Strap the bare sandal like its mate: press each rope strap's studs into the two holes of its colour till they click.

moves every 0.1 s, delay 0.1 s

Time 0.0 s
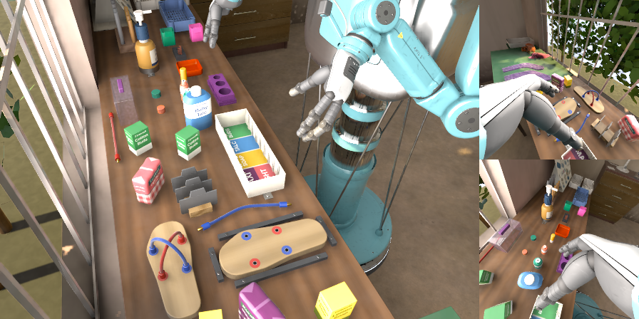C544 R484613484472588463481533593096t515488623i521606624m504606625e484553544 L533606396433574504493488599096t515512623i521394624m504394625e620612405

hold
B500500498
B500500491
B501499482
B501499474
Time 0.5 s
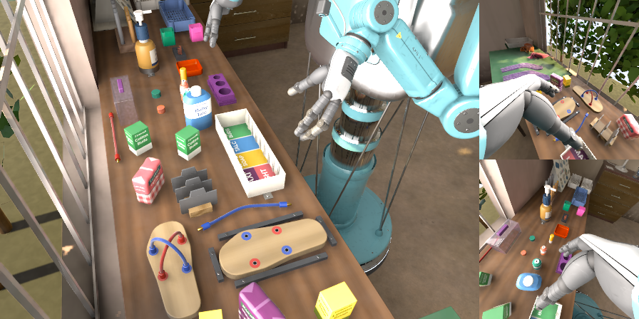C544 R484613486471588463482533593096t515488623i521606624m504606625e484553545 L532606397433574506495488599096t515512623i521394624m504394625e619612405

B501498466
B501498457
B501498450
B502498443
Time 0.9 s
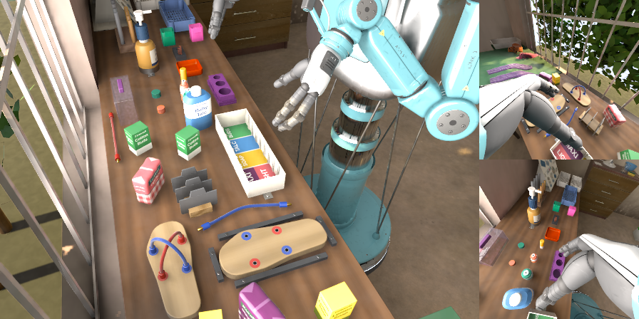C544 R486613500467588467493533594096t515488623i521606624m504606625e492553557 L523606405434574513506488599096t515512623i521394624m504394625e611612403

B502497438
B502497433
B502497428
B502497424
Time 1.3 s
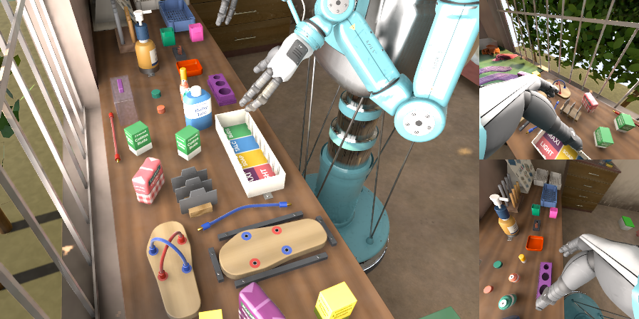C544 R492613522461588474512533594096t515488623i521606624m504606625e508553576 L509606421438574526526488596096t515512623i521394624m504394625e597612402

B502496422
B502496421
B502496420
B502497420
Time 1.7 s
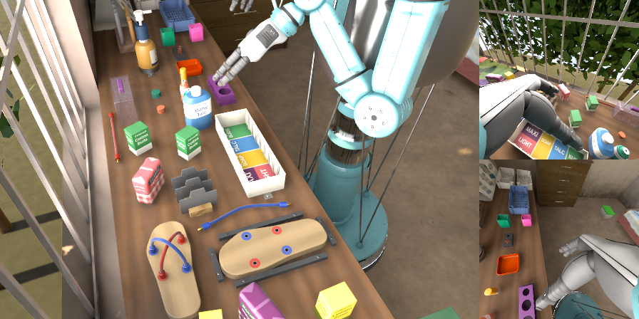C544 R505613546456588484534533588096t515488623i521606624m504606625e534553594 L498606445446574540548488587096t515512623i521394624m504394625e578612404

B502497422
B502497424
B502497427
B502497431
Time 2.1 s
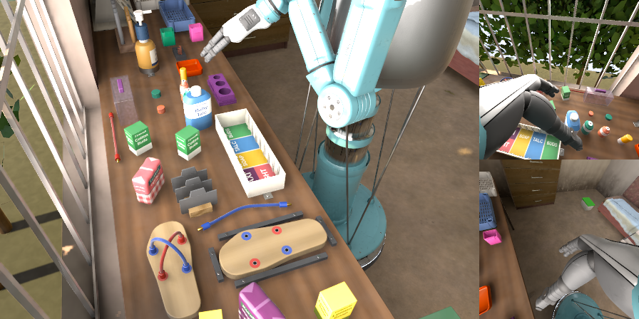C544 R524613566453588495554533577096t515488623i521606624m504606625e563553606 L493606470457574552568488573096t515512623i521394624m504394625e561612411

B502497437
B502497443
B502498449
B501498455
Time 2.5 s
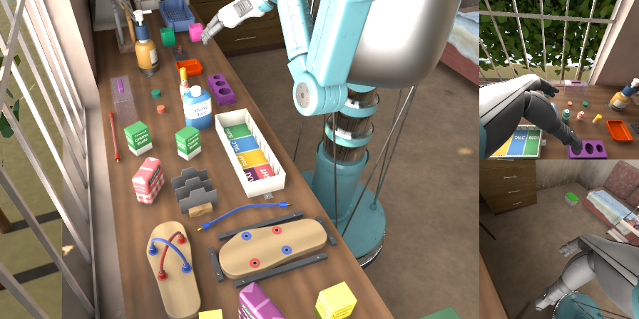C544 R541613579453588504568533566096t515488623i521606624m504606625e589553611 L493606490468574559580488559096t515512623i521394624m504394625e548612420

B501498463
B501499472
B501500480
B500500489
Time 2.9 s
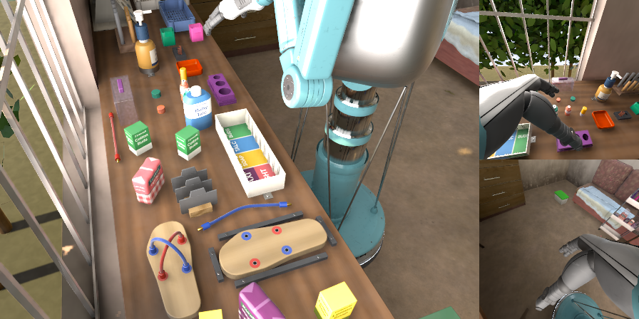C544 R552613585454588509574533558096t515488623i521606624m504606625e605553611 L494606501474574562586488550096t515512623i521394624m504394625e541612427

hold
hold
hold
hold
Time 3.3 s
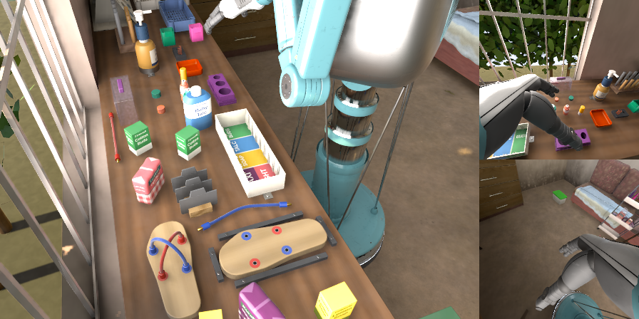C544 R553613585454588510575533557096t515488623i521606624m504606625e607553611 L494606502475574562586488549096t515512623i521394624m504394625e540612427

hold
hold
R500503500e501507500 L500503500e500503500
R500510500e502518499 L500510500e500510500
R500518500e502528500 L500518500e499518501
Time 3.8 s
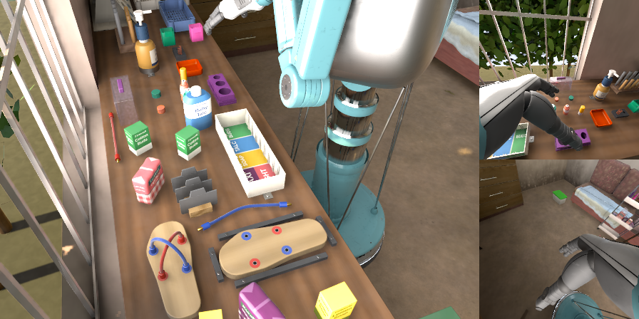C544 R553614585454588509575533557096t515488623i521606624m504606625e607554611 L494607502475574562586488549096t515512623i521394624m504394625e540613427

R500524500e501534500 L499524500e499522500
R499528500e501536500 L499529501e501523498
R500528501500500500500e501534500 L499530502499500499500e501522498
R500524500e500530500 L499527502e500521501
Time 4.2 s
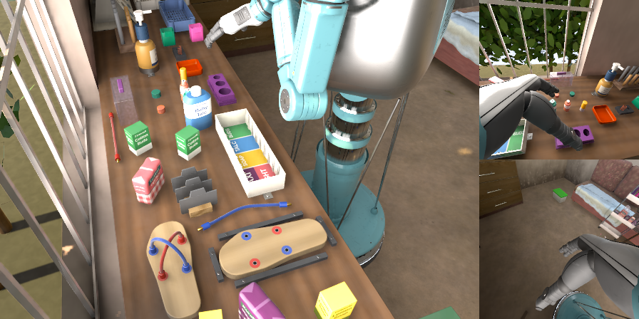C544 R553625585455589509575533557096t515488623i521606624m504606625e608568611 L494619502475575562586488549096t515512623i521394624m504394625e540621427

R500520500e499527501 L499524501e499521502
R500520500e499528501 L499526501499500498500e499522501
R500520500e499527501 L499526501e499521502
R500521500e498527501 L499527501499500498500e499521501
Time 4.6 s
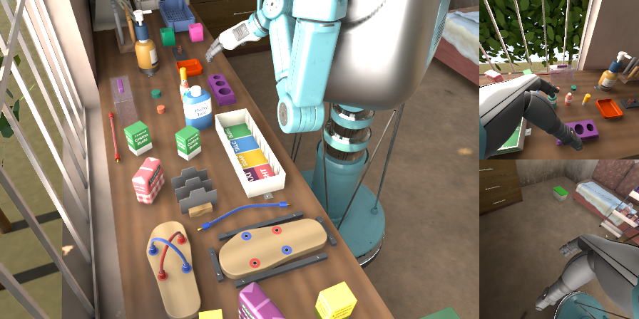C544 R553634585455589509575533557096t515488623i521606624m504606625e608580611 L494630503477576561586487549096t515512623i521394624m504394625e540630427

R499520501500500499500e497526502 L499524500499500498500e498522502
R499515500e496521503 L499517500e497520505
R499507500
hold
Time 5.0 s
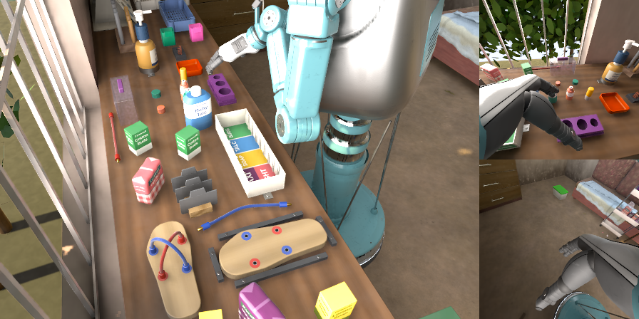C544 R553642585455589509576532557096t515488623i521606624m504606625e607591612 L493639503479577560586485549096t515512623i521394624m504394625e539640428

hold
hold
R500501500
L499501501
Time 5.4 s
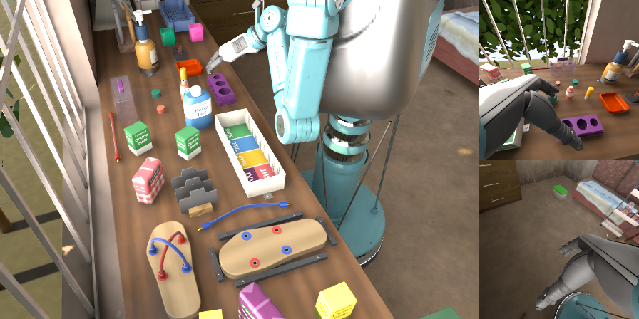C544 R553641585455589509576532557096t515488623i521606624m504606625e606591612 L493638503479577560586486549096t515512623i521394624m504394625e539640428

L495502506499502499500
L488503512499505499500
L479499514498509498500
L472494512497512497500
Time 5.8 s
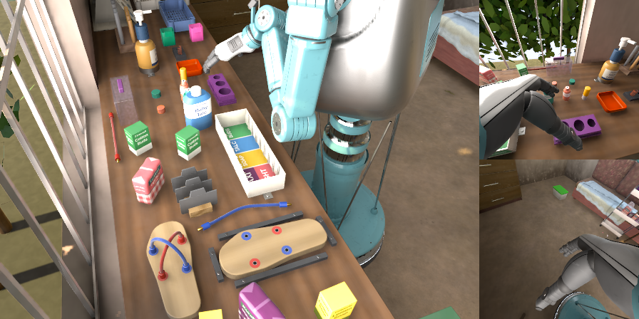C544 R553642585455589509576532557096t515488623i521606624m504606625e606591612 L490639506483578560588485545096t515512623i521394624m504394625e537640430

L464490504496515496500e460494506
L458489493495517496500e455490495
L457489479495517496500e459487482
L462490468495518496500
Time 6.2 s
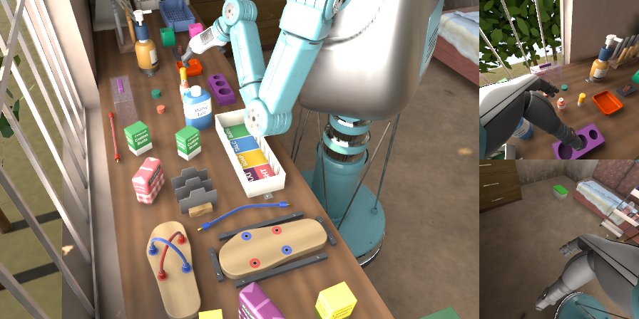C544 R553642585455589509576532557096t515488623i521606624m504606625e606591612 L475635506501582557595482525096t515512623i521394624m504394625e521638432

L471489460495518497500
L481489456495518497500
L490489456494517497500
L495489458494517497500e490479462
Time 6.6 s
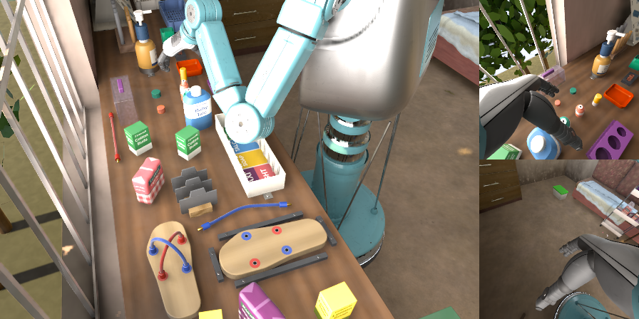C544 R553642585455589509576532557096t515488623i521606624m504606625e606591612 L464631488518586548598478501096t515512623i521394624m504394625e510631418

L497491462494518498500e489473458
L495493466494518498500e489472462
L488496470494518499500
L482498473494518499500
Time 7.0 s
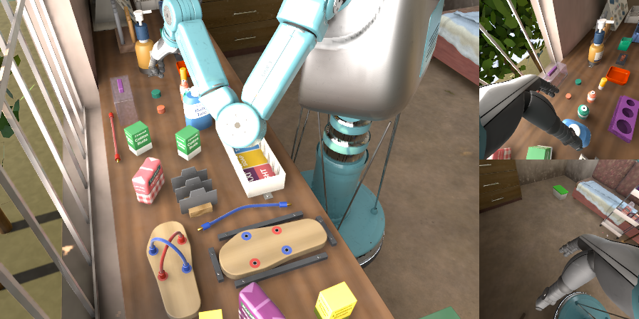C544 R553642585455589509576532557096t515488623i521606624m504606625e607591612 L462627472531589533594475478096t515512623i521394624m504394625e506620402

L477499474493517499500
L474499474493517500500
L473500474493518500500
L473500474494518500500
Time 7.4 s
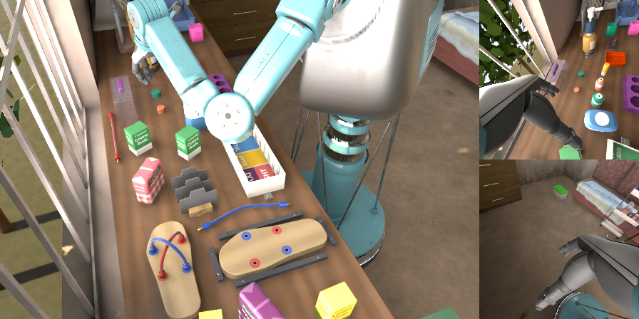C544 R553642585455589509576532557096t515488623i521606624m504606625e606591612 L453627460539591515585471457096t515512623i521394624m504394625e500612396

L473500474494518501500
L473500474494518503500
L473500475493517503500
L474501475493517503500
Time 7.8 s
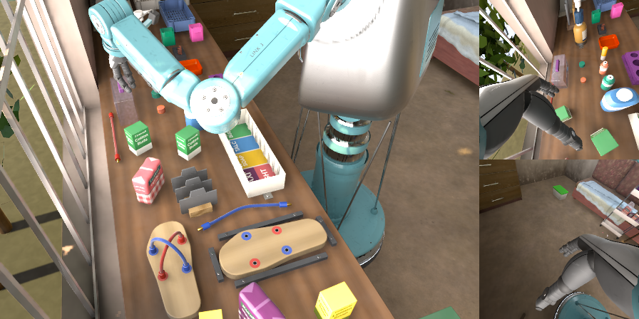C544 R553642585455589509576532557096t515488623i521606624m504606625e606591612 L441627448539592497572468438096t515512623i521394624m504394625e493603395

L474502475494518503500
L475504476494518503500
L478510479494518503500
L483518483494518504500
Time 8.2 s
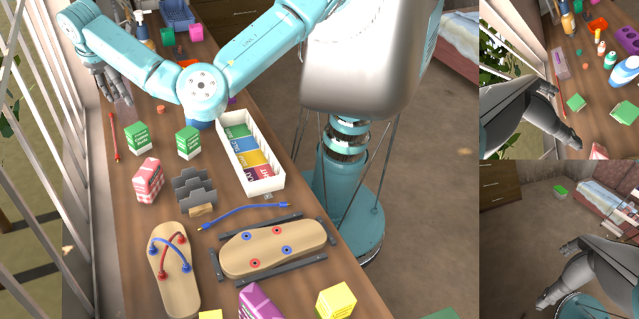C544 R553642585455589509576532557096t515488623i521606624m504606625e606591612 L430628436532592479555464425096t515512623i521394624m504394625e487597397

L487526487495517505500
L489531490495517505500
L491536492496515504500
L493538494497513503500
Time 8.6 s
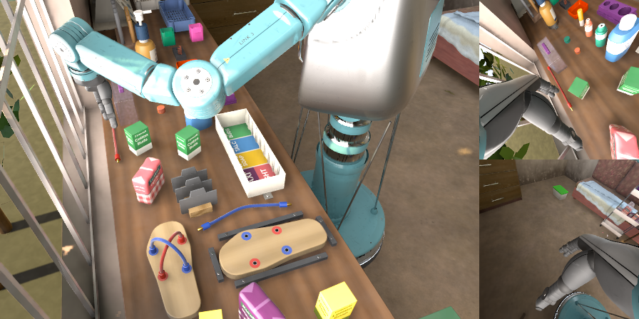C544 R553642585455589509576532557096t515488623i521606624m504606625e606591612 L424640430520592466537461416096t515512623i521394624m504394625e485597399

L496538496498509502500
L498534498498505502500
L499526499
L500517500
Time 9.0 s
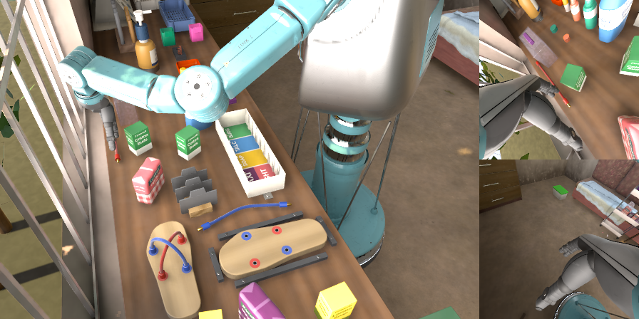C544 R553642585455589509576532557096t515488623i521606624m504606625e606591612 L422655429513591461528459414096t515512623i521394624m504394625e486601402

L500508500
hold
hold
L500500500
L500503500
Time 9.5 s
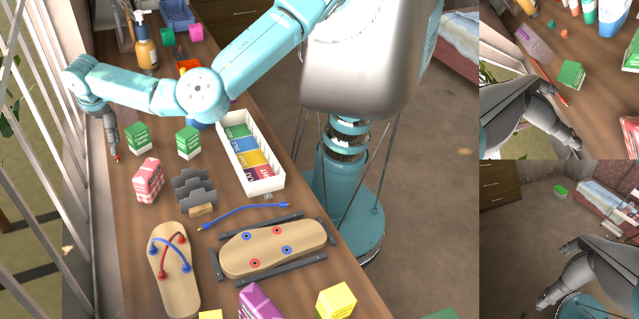C544 R553642585455589509576532557096t515488623i521606624m504606625e606591612 L422658429513591461529459414096t515512623i521394624m504394625e487603403

L499508500
L499513499501500500500
L499515499501499500500
L500512498
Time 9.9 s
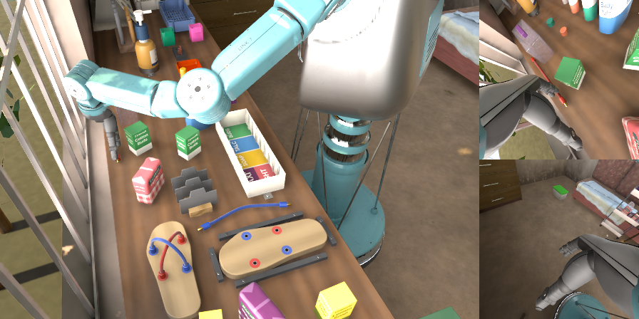C544 R553642585455589509576532557096t515488623i521606624m504606625e606591612 L422662428513591462529459413096t515512623i521394624m504394625e487604404

L501508496
L503504490
L505501485
L506500483
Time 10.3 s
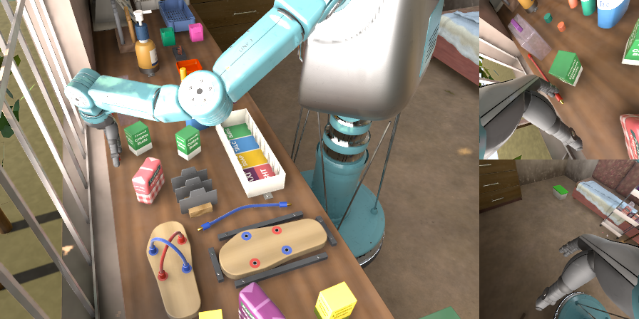C544 R553642585455589509576532557096t515488623i521606624m504606625e606591612 L423665425513591462529459413096t515512623i521394624m504394625e488605403

L507500482
L507500481
L508500481
L507500481
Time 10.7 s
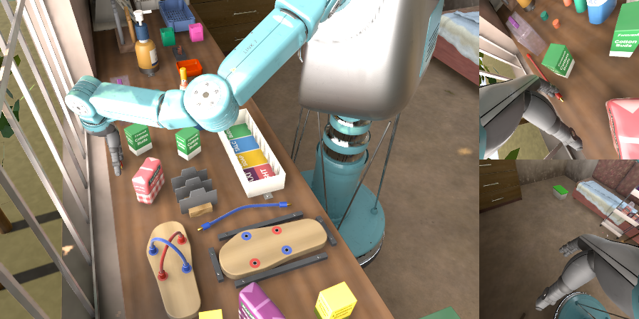C544 R553642585455589509576532557096t515488623i521606624m504606625e606591612 L426665418513591462529460413096t515512623i521394624m504394625e491603398

L507500482
L506499486
L504496490
L501487495
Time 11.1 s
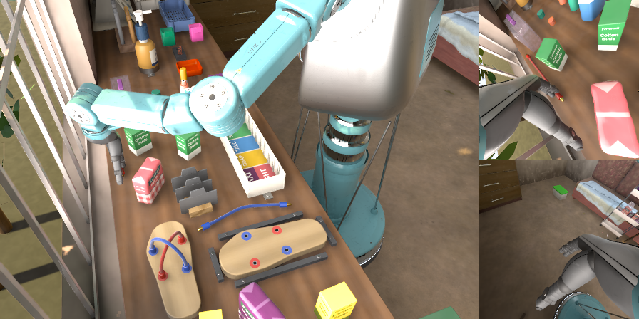C544 R553642585455589509576532557096t515488623i521606624m504606625e606591612 L428665411513591462529460413096t515512623i521394624m504394625e494602392

L500479501
L499478503
L499482503
L499490501
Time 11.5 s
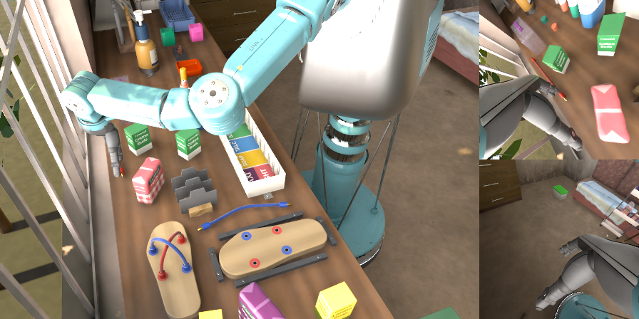C544 R553642585455589509576532557096t515488623i521606624m504606625e606591612 L428657411513591462529460413096t515512623i521394624m504394625e494599390

hold
L500500500
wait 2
Li499500500m500507500
Li497500500m500533494
Li495500500m501555473
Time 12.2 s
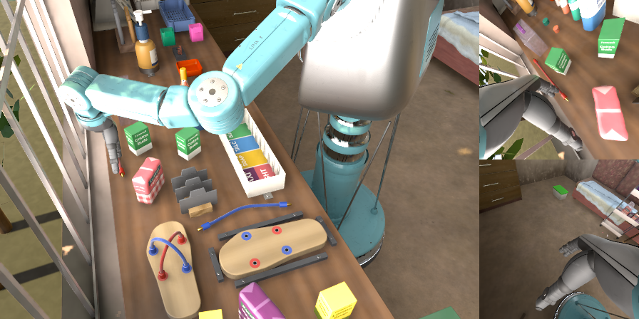C544 R553642585455589509576532557096t515488623i521606624m504606625e606591612 L428655411513591462529459413096t515512623i521394624m504395625e494598390

Li495500500m502551457
Lm501528461
hold
Lm501503491
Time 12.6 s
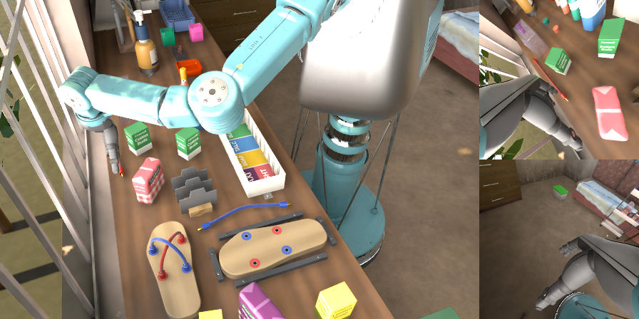C544 R553642585455589509576532557096t515488623i521606624m504606625e606591612 L428655411513591462529459413072t515512623i516395624m505455586e494598390

Lm501500494
hold
hold
L500499501500498500500t500498501i500506502
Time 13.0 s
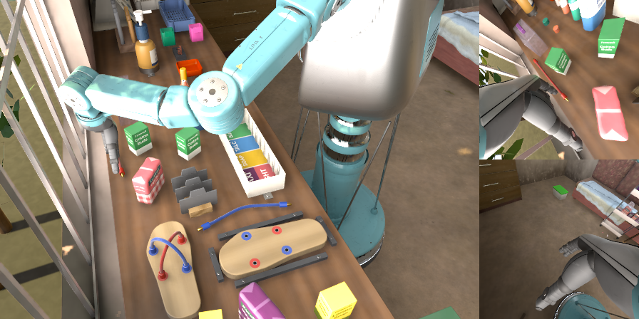C544 R553642585455589509576532557096t515488623i521606624m504606625e606591612 L428655411513591462529459413072t515512623i515395624m506456575e494598390

L500498501501495501500t500493502i500513502
L499497501501491503500t500488501i500516498
L499496501501488504500t500488501i500512496
L499495502502485505500t500490500i500509489
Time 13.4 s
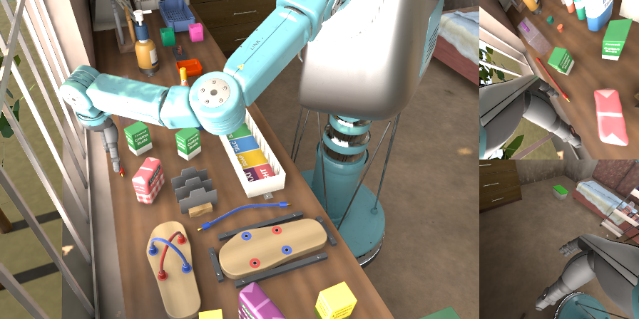C544 R553642585455589509576532557096t515488623i521606624m504606625e606591612 L428654411514592463536461415059t515507624i515408625m507456574e495597388

L499494502502483506500i501511485
L499493502502482506500t500498497i501510487
L499494502501482506500t500495493i501508493
L498496503501482506500t501490485i500502498
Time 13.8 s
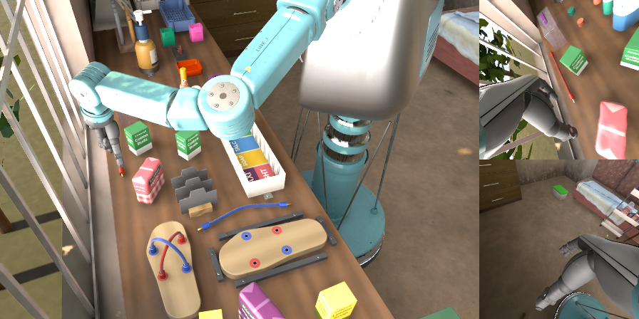C544 R553642585455589509576532557096t515488623i521606624m504606625e606591612 L428652413515594469559467426041t515496624i516423610m507456574e499597384

L498498504500482506500t500489484i500502500
L498499505500482506500t500490488e507509500
L498499506499483506500t499500501i500503499
L498500506499482506500t500495502i501509497m500500498
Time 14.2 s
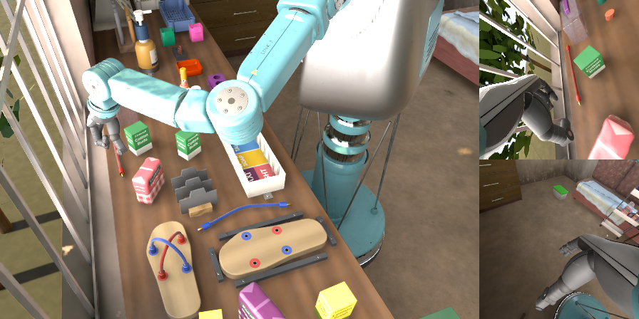C544 R553642585455589509576532557096t515488623i521606624m504606625e606591612 L427651414514595473579473445027t516483608i516426608m507456574e503599383

L498500506499482506500t500499499i500501500m500501500
L498501506499482506500t501495496i501503499m500500499
L498501506498482505500t501491495i501506498m500500497
L498501505498482505500t501499498i500497501m500500501
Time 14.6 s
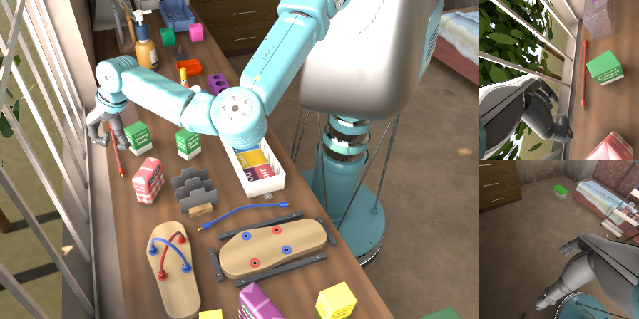C544 R553642585455589509576532557096t515488623i521606624m504606625e606591612 L426651417512596475593480468022t516480608i517430607m507457574e504603384

L498502505498482506500i499494502
L499504503497482506500
L499506503496482505500
L500507502496482504500
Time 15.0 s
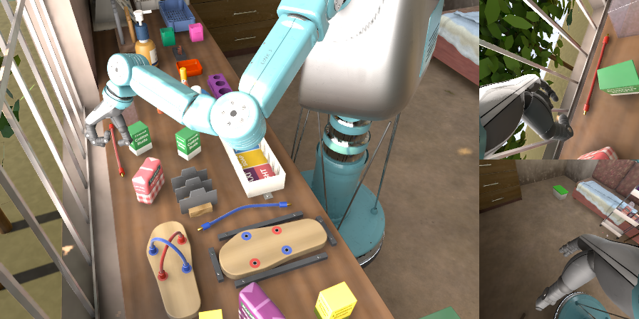C544 R553642585455589509576532557096t515488623i521606624m504606625e606591612 L425652419511596475599487495021t517478606i517428608m507457574e504607388

L500507502496483504500
L500506502495483504500
L499507502495483504500
L499512503496484503500
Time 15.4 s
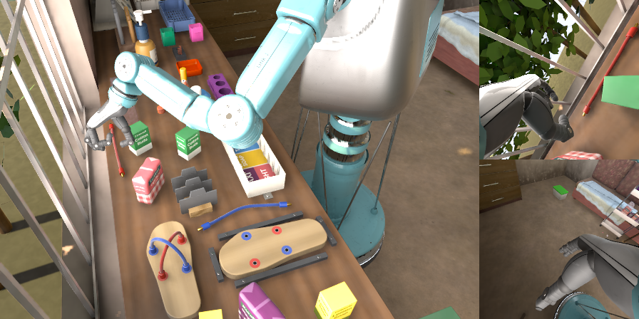C544 R553642585455589509576532557096t515488623i521606624m504606625e606591612 L425655419512595472598494521022t517479606i517427608m507457574e502613395

L500518502496487502500
L500524501497491501500
L500527501498495501500
L500523501
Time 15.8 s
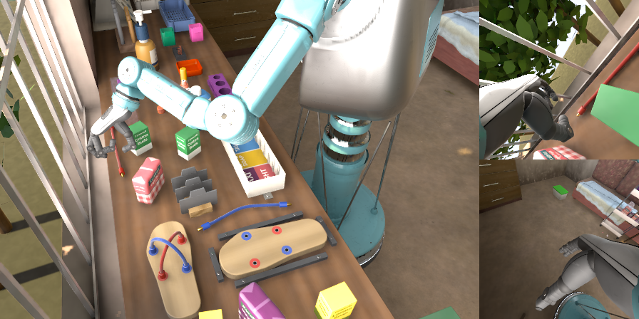C544 R553642585455589509576532557096t515488623i521606624m504606625e606591612 L425662420515594469592499540022t517479606i517427608m507457574e500617402

L500517500
L501509499
hold
L500500500
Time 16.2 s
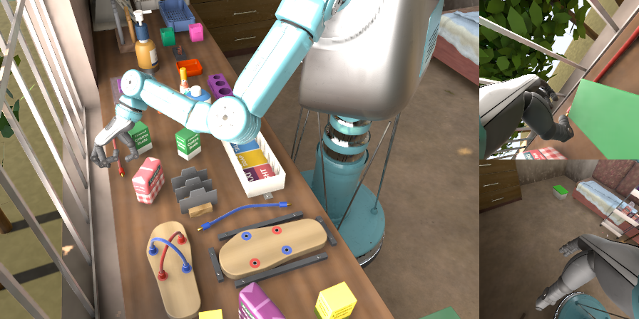C544 R553642585455589509576532557096t515488623i521606624m504606625e606591612 L425669420515594469591500542022t517479606i517427608m507457574e502620405

hold
L500501500t500497500i500503500
L500506500t500495500i500505500
L500512499
L500514499i500505500
